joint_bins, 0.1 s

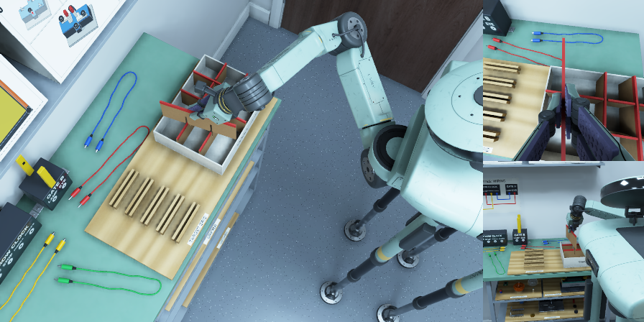R joints 49 109 -63 114 -93 90 65, 736 102 206, 57 5 -82, 8 -100 -1, 3. Torso joints 598. Base. Camera 414 674 1489, 11 -36 -93, -91 -41 5

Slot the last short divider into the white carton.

129 128 125 128 126 129 133 0 128 128 128 128
